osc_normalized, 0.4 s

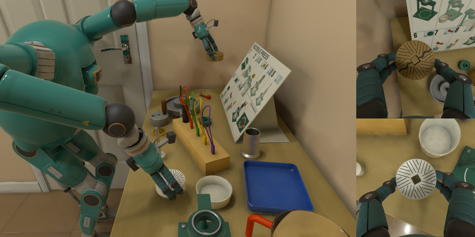R 475 -472 835, 37 18 -91, 44 -90 0, 71, tips 0 -44 146, 12 45 147, -12 44 147. L 672 177 998, 46 -8 -88, -20 -98 -1, 71, tips 0 44 145, 12 -45 147, -12 -44 147. Base. Camera 525 -936 1281, -3 87 -49, 100 0 -5

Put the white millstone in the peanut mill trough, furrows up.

[-0.120, 0.287, 0.470, 0.002, 0.004, 0.174, 0.10, 0.000, 0.000, 0.000, 0.000, 0.000, 0.000, 0.000, 0.000, 0.000, 0.000, 0.000, 0.000, 0.000, 0.000, 0.000, 0.11, 0.000, 0.000, 0.000, 0.000, 0.000, 0.000, 0.000, 0.000, 0.000, 0.000, 0.000, 0.000]
